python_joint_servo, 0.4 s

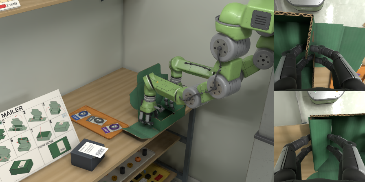R joints -12 -5 40 60 38 -115 -37, 485 -108 53, 0 0 -100, 5 100 0, 39, tips 19 -26 147, 18 29 147, -18 29 147, -18 -26 147. L joints -13 0 38 48 29 -106 -44, 502 118 20, 0 7 -100, 2 100 7, 0, tips 19 -18 130, 18 -33 147, -18 -22 147, -18 -7 133. Torso joints 799. Base. Camera -438 1439 1091, 54 -70 -47, -78 -62 3
right.servo_j([-0.218, -0.095, 0.690, 1.045, 0.667, -2.008, -0.637])
right.gripper.move(0.039)
right.move_thumb(0.019, -0.026, 0.147)
right.move_index(0.018, 0.029, 0.147)
right.move_middle(-0.018, 0.029, 0.147)
right.move_ring(-0.018, -0.026, 0.147)
left.servo_j([-0.227, 0.000, 0.660, 0.845, 0.514, -1.845, -0.772])
left.gripper.move(0.000)
left.move_thumb(0.019, -0.018, 0.130)
left.move_index(0.018, -0.033, 0.147)
left.move_middle(-0.018, -0.022, 0.147)
left.move_ring(-0.018, -0.007, 0.133)
torso.move(0.799)
base.move(0.000, 0.000, 0.000)

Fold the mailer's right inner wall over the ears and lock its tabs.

right.servo_j([-0.203, -0.074, 0.647, 1.025, 0.635, -1.948, -0.683])
right.gripper.move(0.008)
right.move_thumb(0.019, -0.017, 0.145)
right.move_index(0.018, 0.014, 0.144)
right.move_middle(-0.018, 0.014, 0.144)
right.move_ring(-0.018, -0.014, 0.144)
left.servo_j([-0.242, 0.011, 0.637, 0.832, 0.474, -1.820, -0.754])
left.move_thumb(0.019, -0.029, 0.116)
left.move_index(0.018, -0.018, 0.147)
left.move_middle(-0.018, -0.005, 0.141)
left.move_ring(-0.018, -0.018, 0.124)
